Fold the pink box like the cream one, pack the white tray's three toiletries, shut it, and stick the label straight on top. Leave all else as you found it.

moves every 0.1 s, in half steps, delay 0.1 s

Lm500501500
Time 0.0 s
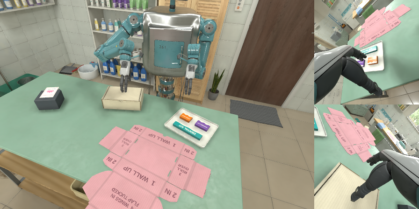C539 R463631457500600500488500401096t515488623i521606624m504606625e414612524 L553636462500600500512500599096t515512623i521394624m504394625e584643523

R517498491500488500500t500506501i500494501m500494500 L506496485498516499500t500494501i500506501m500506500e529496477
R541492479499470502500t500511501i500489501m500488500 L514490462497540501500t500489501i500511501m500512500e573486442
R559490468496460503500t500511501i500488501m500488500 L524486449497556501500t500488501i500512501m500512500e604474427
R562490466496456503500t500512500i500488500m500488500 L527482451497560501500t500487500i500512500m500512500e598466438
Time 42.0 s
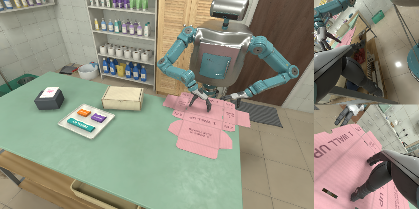C539 R576669454498599490592497462096t515488623i522606624m504606626e522633528 L643687483486599501599514496096t515513623i527357597m504347602e738632509

L453478485500494496500
Rt500501500i500501500m502500500 L471458502499496493500m497498498
L482446499500496491500m495497497
Rt501502500 L485442482500494491500m494496495
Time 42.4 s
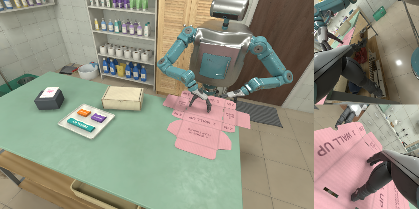C539 R576669454498599490592498462096t515488623i521606624m503607625e522633527 L635682482490600500600510499096t515513623i527357597m506348603e731640506

L481440464501490494500m493495494
Rt501504500m503499500 L477440455502486492500m493496494
Rt501504501m503498501 L476440457503482486500
L477444462503480481500m497499498
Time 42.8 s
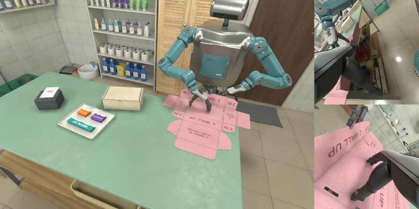C539 R576669454497599490592499461096t514489622i521606624m503609625e522633527 L632670475497600500600503506096t515513623i527357597m503346602e724642497

Rt502503501m503496501 L481456469502476480500m497494491
Rm504495501 L484472475502472480500m497493491
Rt503502500m504494501 L487490479502476485500m495493491
L488506480503484490500m493494491
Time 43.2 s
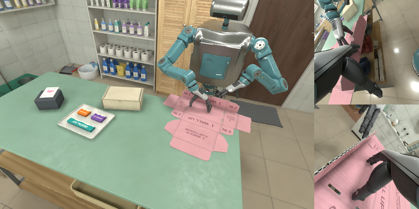C539 R576669454497599490592499462096t514490623i521606624m504609625e522633527 L629662470513599503597487521096t515513623i527357597m507349605e710644484

Rt504502501m503494502 L491514483501490494500m490494491
Rm502494502 L493518487500494496500m488494491
Rt505502501 L498514492m489494491
Rm501494501 L500508496502496497500m491495490
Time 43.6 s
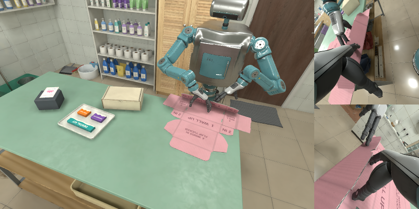C539 R576669454498599490592498462096t514490623i521606624m505607625e522633527 L628664468516599504595484525096t515513623i527357597m502343598e706645482

Lm495495491
Rt505502500 Lm499495491
Rt506502501m501494502 Lm503494491
Lm507494490
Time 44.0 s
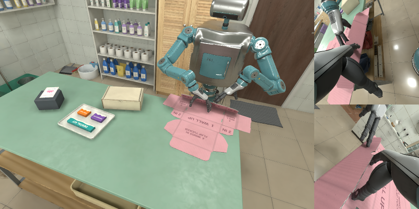C539 R576669454497599490593498462096t515490622i521606624m505607625e522633527 L628665468517599504595483525096t515513623i527357597m501341594e706645482

Rt505502501m500494502 L500500496500498500500m508496493
R502512505 L509484505500504504500m505500499
R505506507 L516466516500512509500m499505508e524492506
R509500509 L524464514498522512500m491512516e536486509
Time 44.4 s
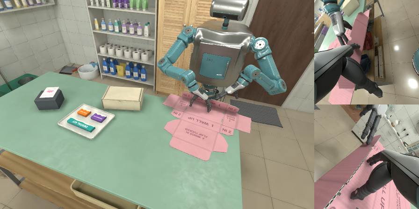C539 R577669454498599490593498462096t518490623i521606624m504606626e522633527 L629662469514599504596485523096t515513623i527357597m512338590e707645482

R510496510t501501500 L531472506498530512500m485516518e549478511
R510492510t497497500m501498500 L539470492500522509500m484518517
R510490510t496496500m500501500 L544458479m488515512
R508492511t496497500m499504499 L545454463501498498500m497503503
